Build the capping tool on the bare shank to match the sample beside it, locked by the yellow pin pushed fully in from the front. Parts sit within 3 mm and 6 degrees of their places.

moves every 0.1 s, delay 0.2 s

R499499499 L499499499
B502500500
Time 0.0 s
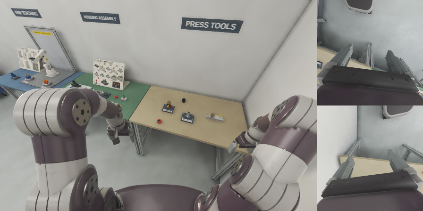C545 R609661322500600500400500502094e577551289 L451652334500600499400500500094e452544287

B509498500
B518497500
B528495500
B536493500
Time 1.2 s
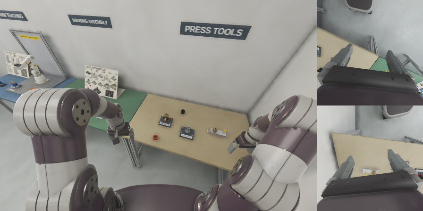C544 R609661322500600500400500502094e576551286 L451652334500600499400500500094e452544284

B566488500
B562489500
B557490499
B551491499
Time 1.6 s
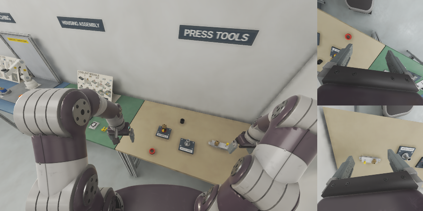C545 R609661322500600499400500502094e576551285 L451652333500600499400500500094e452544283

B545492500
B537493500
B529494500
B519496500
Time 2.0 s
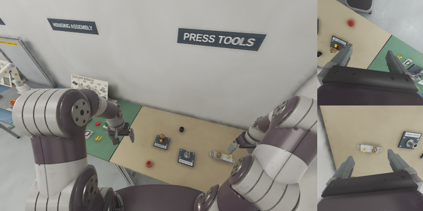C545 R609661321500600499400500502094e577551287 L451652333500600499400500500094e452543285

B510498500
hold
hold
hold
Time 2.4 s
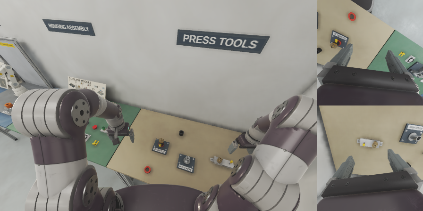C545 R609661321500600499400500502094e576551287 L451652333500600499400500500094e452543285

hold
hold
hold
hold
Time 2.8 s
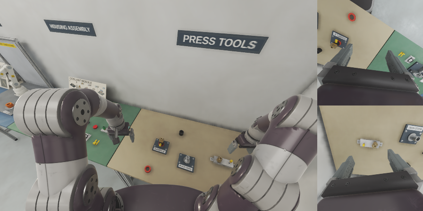C544 R609661322500600500400500502094e577551289 L451652334500600499400500500094e452544287

hold
L502505496500501500472
L507513494500502500500
L515526490500504500500
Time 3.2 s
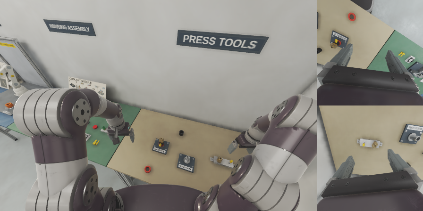C545 R609661322500600500400500502094e577551289 L451652334500600499400500501094e452544287

L523535486501506500500
L528542483501507500500
L530544481500508499500
L531546480500508499500
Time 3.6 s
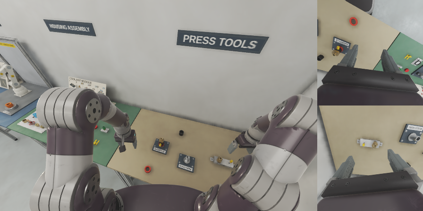C545 R609661322500600500400500502094e577551289 L459664329499600499400499507066e455547292

L530546481501508499500
L529548482501508499500
L526549483501508499500
L521549486501507499500
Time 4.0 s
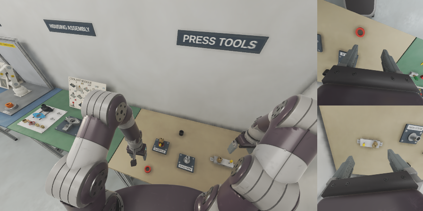C545 R609661322500600500400500502094e577551289 L471684322499600499402499519066e465558303

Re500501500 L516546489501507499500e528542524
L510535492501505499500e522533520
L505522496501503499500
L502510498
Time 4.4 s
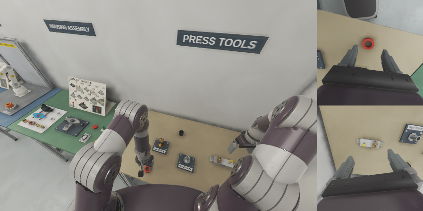C545 R609661322500600500400500502094e576552289 L480704317499600499404499529066e478575313

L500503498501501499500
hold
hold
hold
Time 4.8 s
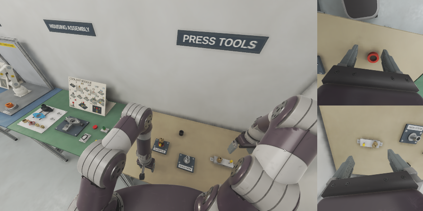C545 R609661322500600500400500502094e576552289 L481708316500600500405500531066e481581316

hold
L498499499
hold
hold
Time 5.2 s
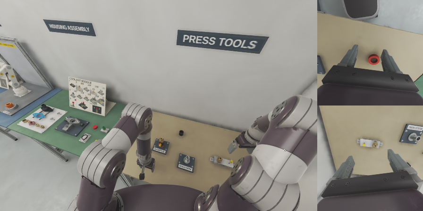C545 R609661322500600500400500502094e576552289 L481708316500600500405500531066e481581316

hold
L498499505
L498498513
L497497523
L496496530
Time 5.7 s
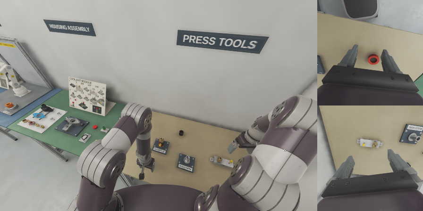C545 R609661322500600500400500502094e576552289 L481708317500600500405500531066e480581316

Re500501500 L496499526e493501512
L497502517
L498502508
L499500502
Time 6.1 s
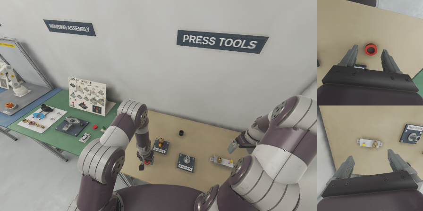C545 R609661322500600500400500502094e577552289 L480708328500600500405500531066e477581320

hold
L499500499500500500500
hold
hold
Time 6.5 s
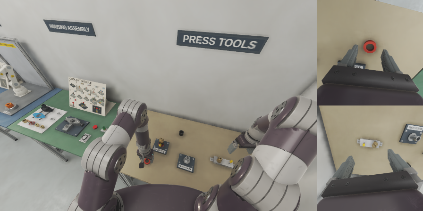C545 R609661322500600500400500502094e576552288 L479709330500600500405500531066e476582321

L500503499
L500507499
L499513499
L499517500
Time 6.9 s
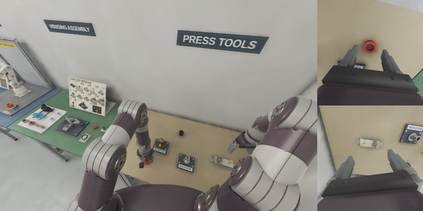C545 R609661322500600500400500502094e576552288 L479709330500600500405500531066e476582322

L499516500
L499511499
L499506499
L500503500
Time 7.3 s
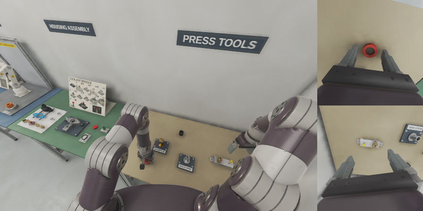C545 R609661322500600500400500502094e576552288 L479716330500600500405500531066e477589324

Re500501500 L499501499e502502504
L499500499
hold
L499500499500500500460
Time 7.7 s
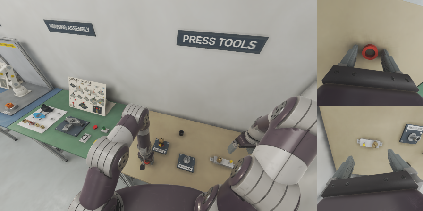C545 R609661322500600500400500502094e576552288 L479718330500600500405500531066e477591325

L499499499500500500460
L499499499500500500460
L499499499500500500490
L499499499500500500490
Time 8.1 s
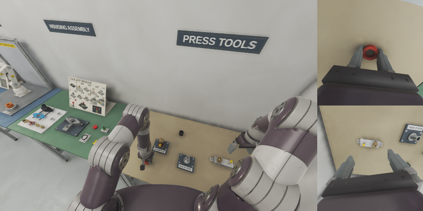C545 R609661322500600500400500502094e576552288 L479718330500600500405500531041e478591325

L499499499500500500490
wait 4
L500493499
L502485499
L512474499
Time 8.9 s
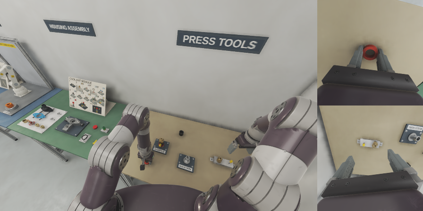C545 R609661322500600500400500502094e576552288 L479718330500600499405500531040e478591325

L525467499
L539466499
L548470499500500500500
L553475498
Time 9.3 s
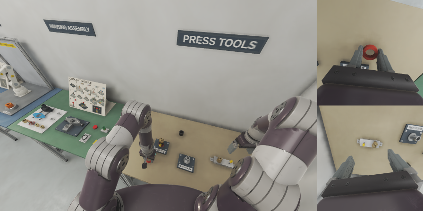C545 R609661322500600500400500502094e577552288 L485708330500600500405500531040e481582320

L556480498
L557485498499500499500
L557488498
L558491499
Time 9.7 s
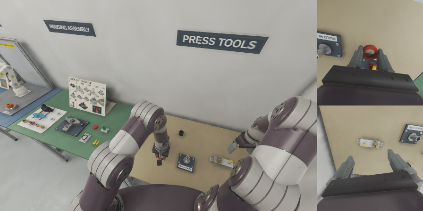C545 R609661322500600500400500502094e576552288 L506698330499600501405499530040e492574310

L558495499
L556501498
L550505498
L536506498
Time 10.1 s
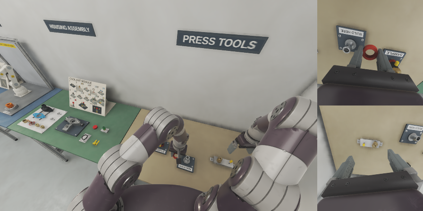C545 R609661322500600500400500502094e576552288 L533694330499600500405499530040e506580304

L522506499
L510503499
hold
hold
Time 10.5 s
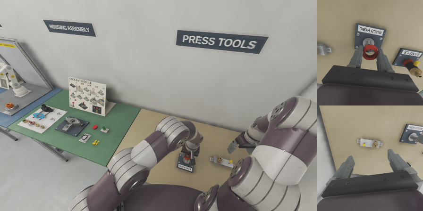C545 R609661322500600500400500502094e575552288 L545697330499600500405499530040e510586302

hold
L499504501
L499508502500501500500
L498510501
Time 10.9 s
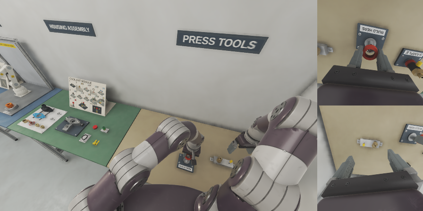C545 R609661322500600500400500502094e576552288 L547697330500600500405500530040e511586302

L499509499
L499511499
L499513499
L499515499
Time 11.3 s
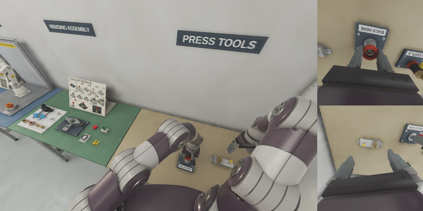C545 R609661322500600500400500502094e576552288 L546702331500600500405500531040e512591303

L499516499
L499516499501500499500
L499514499
L499510499
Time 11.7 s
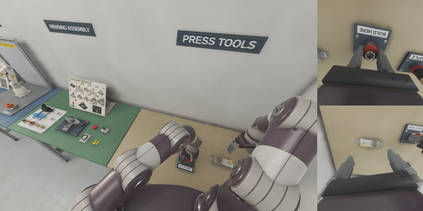C545 R609661322500600500400500502094e576552288 L546708331499600500405500531040e513595304

L499507499
hold
hold
L499500499500500500520
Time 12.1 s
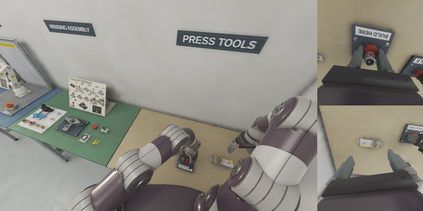C545 R609661322500600500400500502094e576552288 L546713331500600500405500531040e513599305

hold
hold
hold
R498499500500500500466 L499497499
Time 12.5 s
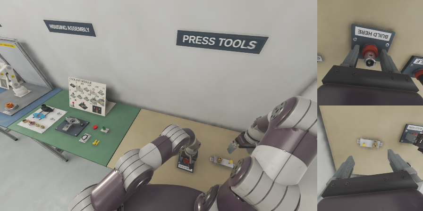C545 R609661322500600500400500502094e576552288 L546713331500600500405500531060e513599305

R494502503500498500500 L499491499
R489505509500496500500 L499482500
R480510518500493500500 L499472500
R472515527500490500500 L497464500
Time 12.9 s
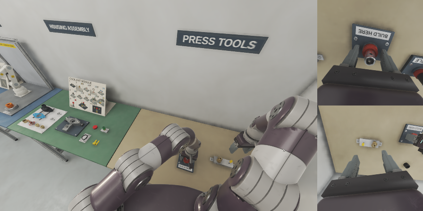C545 R607662323500600499400500500060e576552289 L546711331500600500405500531060e513598305

R466518533501488500500 L489459504500499500500
R463518536501487500500 L479457509500498500500
R461518538501487500500 L468458515499497501500
R460518538501486500500 L460461519499497501500
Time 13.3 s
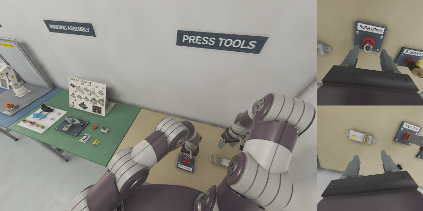C545 R596669335500600499401500485060e573556297 L544696332501600501405500530060e509586303

R460518538501486500500 L455465522500497501500
R461518538501486501500 L452470523500498501500
R461519538501486501500 L450475524500498501500
R462520538502486501500 L448479525500497501500
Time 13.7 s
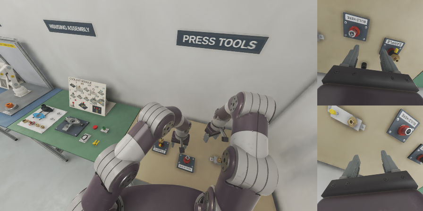C545 R580677351501600499406500466060e566564310 L528680340501600501404501527060e498572305

R462521538502486500500 L447482527500497501500
R462522537501486500500 L446484527500497501500
R463525537501486501500 L445488527500497501500
R464527535501487501500 L446492527500497501500
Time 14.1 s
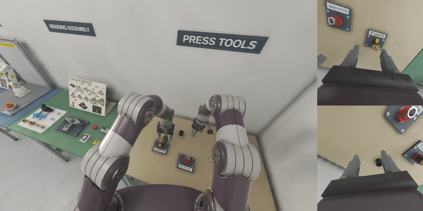C545 R565686367501600499415500448060e558575321 L507672351501600500403501523060e484564308

R468530531502487500500 L448497526
R473530526502488500500 L452502523500498501500
R481524518501491501500 L464505517
R489515510501495501500 L478505510
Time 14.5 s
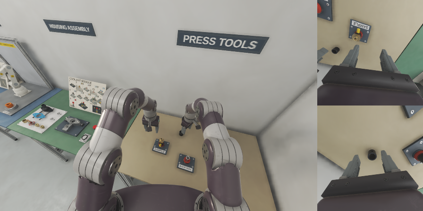C545 R551698381501600499426500432060e550591330 L486669362501600500402501520060e472563313

R496506505 L490503503501499501500
L496500500
R500499499
hold
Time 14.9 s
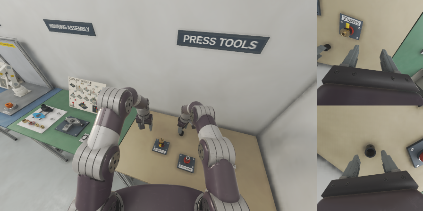C545 R547704385500600499431500428060e547600333 L477671366500600500402500518060e466565316

hold
hold
hold
R500498498
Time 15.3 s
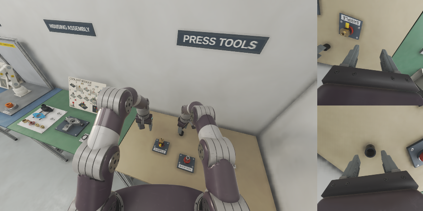C545 R547704386500600500431500428060e547600333 L477671366500600500402500518060e466565316

hold
hold
hold
R500504499
R500511499
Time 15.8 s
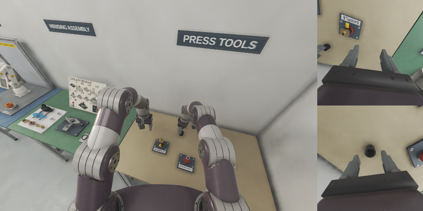C545 R547704385500600500431500428060e547600333 L477671366500600500402500518060e466565317

R499520499
R499525499
R499522498501501500500
R500515498
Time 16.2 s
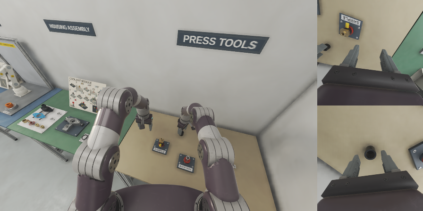C545 R547709386500600500431500428060e547604334 L477671366500600500402500518060e466565317

R500508499
R500504499
hold
hold
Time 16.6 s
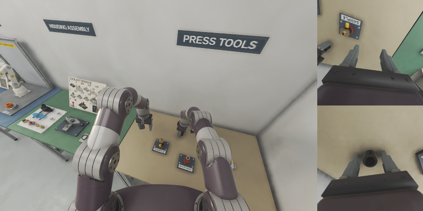C545 R547716385500600500430500429060e547610335 L477671366500600500402500518060e466565316

R500499499500500500460
R500499499500500500460
R500499499500500500460
R500499499500500500490
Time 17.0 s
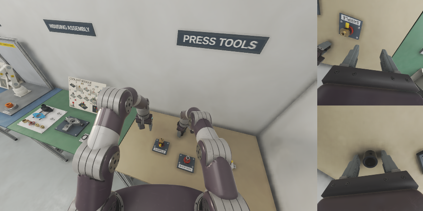C545 R547717385500600500430500429051e547611335 L477671366500600500402500518060e466565316

R499499499500500500490
R499499499500500500490
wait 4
R500492498
R499483498500501500500
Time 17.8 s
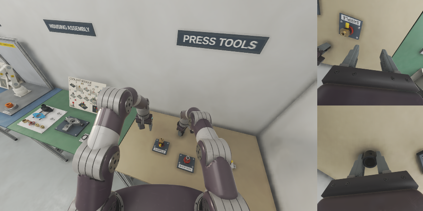C545 R547717385500600500430500429035e547611335 L477671366500600500402500518060e466565317

R496471497500508500500
R492461493500516500500
R485455489500522500500
R478455485499524500500
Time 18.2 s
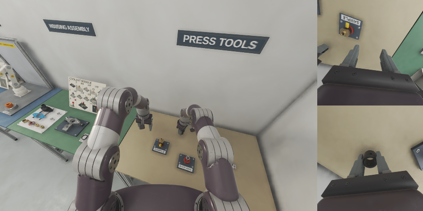C545 R546709384500600501425500434035e546605334 L477671366500600500402500518060e466565316

R471459482499525500500
R466466479499525500500
R465478477499524500500
R467489478499521500500
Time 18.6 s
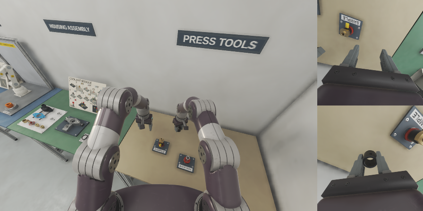C545 R536691379500600501407501464035e541587329 L477671366500600500402500518060e466565317

R475500483499515501500
R485505490499509501500
R494504495
hold
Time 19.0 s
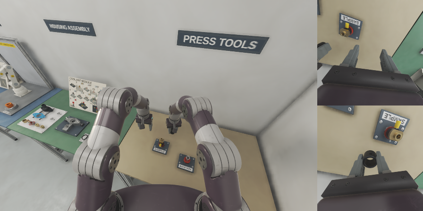C545 R525688371500600500401500489035e534580324 L478671366500600500402500518060e467565317

hold
hold
hold
hold
B492498495
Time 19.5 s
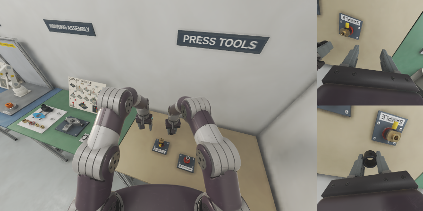C545 R524689371500600500400500491035e533581324 L477671366500600500402500518060e467565317

B477494487
R501498496501501500500 B462490479
B452488473
B446487470
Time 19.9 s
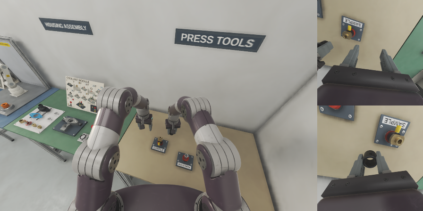C545 R524690368500600499400500492035e534580320 L478672364501600500402501518060e468564312

B446487470
B452488474
B464491480
B480495488
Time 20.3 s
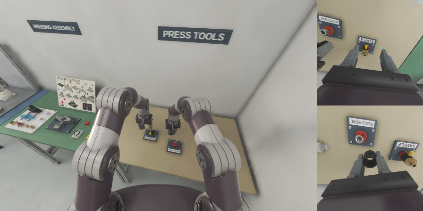C544 R523689371500600501400500492035e531580328 L477671367500600501402500518060e464565320

R498500503
hold
hold
hold
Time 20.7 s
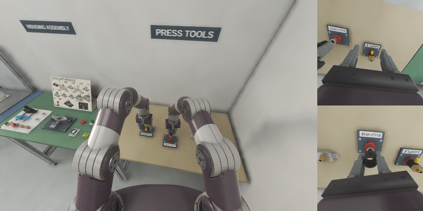C544 R524689372500600500400500492035e533581325 L477671367500600500402500518060e466566318

hold
hold
hold
hold
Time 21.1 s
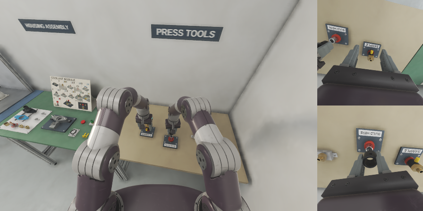C545 R524689371500600500400500492035e533581324 L477671366500600500402500518060e466565316

hold
hold
R501504498
R502511498
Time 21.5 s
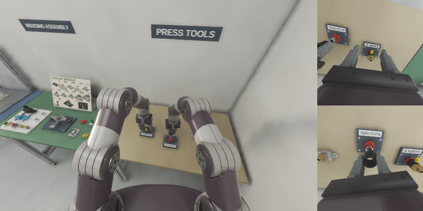C545 R524690371500600500400500492035e533581323 L477671366500600500402500518060e467565316

R502515499
R501513500
R501507499
hold
